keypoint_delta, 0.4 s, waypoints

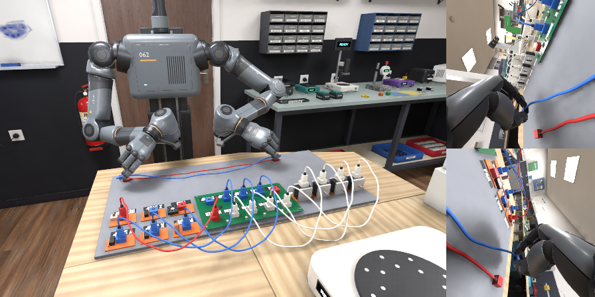R -303 385 680, -65 71 -28, 11 -28 -95, 0, tips 15 35 123, 24 58 125, 6 45 63, -14 42 56. L 180 385 814, 69 70 18, -50 27 82, 0, tips 15 -34 123, 24 -58 125, 6 -45 63, -14 -43 56. Base. Camera 444, 0 41 91, 100 1 0

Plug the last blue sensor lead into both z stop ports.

R469428458561542519553546527t504512496i499488496m500500501r500500500 L504425486428548472430552484t503488497i499513495m500500500r500500500 B500500500
